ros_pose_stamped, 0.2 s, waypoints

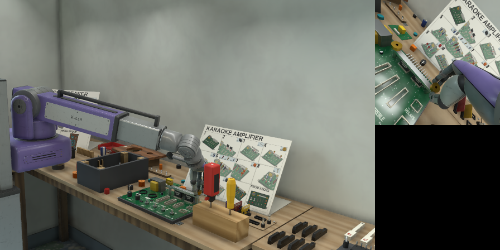R 443 -487 77, 0 0 -100, 97 24 0, 22, tips 15 27 122, 24 64 123, 7 64 123, -8 31 78, -18 32 70. Base. Camera -685 -1486 646, 71 67 -21, 69 -72 3
pose: {position: {x: 0.4432, y: -0.4874, z: 0.0767}, orientation: {x: -0.617, y: -0.787, z: 0.001, w: 0.002}}
gripper: {position: 0.0218}
thumb: {thumb_x: 0.0149, thumb_y: 0.0272, thumb_z: 0.1220}
index: {index_x: 0.0237, index_y: 0.0636, index_z: 0.1229}
middle: {middle_x: 0.0065, middle_y: 0.0644, middle_z: 0.1234}
ring: {ring_x: -0.0084, ring_y: 0.0311, ring_z: 0.0782}
little: {little_x: -0.0182, little_y: 0.0323, little_z: 0.0702}
base: {forward: 0.0000, left: 0.0000, turn_left: 0.000}

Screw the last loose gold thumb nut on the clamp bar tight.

pose: {position: {x: 0.4433, y: -0.4865, z: 0.0771}, orientation: {x: -0.753, y: -0.658, z: 0.000, w: 0.002}}
gripper: {position: 0.0052}
thumb: {thumb_x: 0.0159, thumb_y: 0.0342, thumb_z: 0.1200}
index: {index_x: 0.0237, index_y: 0.0616, index_z: 0.1219}
middle: {middle_x: 0.0065, middle_y: 0.0604, middle_z: 0.1214}
ring: {ring_x: -0.0083, ring_y: 0.0313, ring_z: 0.0773}
little: {little_x: -0.0177, little_y: 0.0320, little_z: 0.0706}
